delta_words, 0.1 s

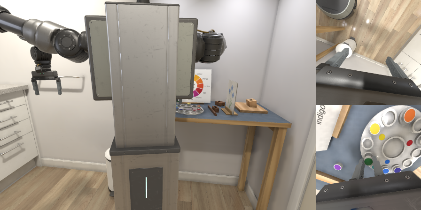R 149 299 1117, 0 100 0, 65 0 -76, 25. L -612 196 895, 0 100 0, -100 0 -9, 110. Base. Camera 1170, 0 28 96, 100 0 0

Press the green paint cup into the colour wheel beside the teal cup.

R right 2 down 8 away 1 close 11 L right 0 B500500500
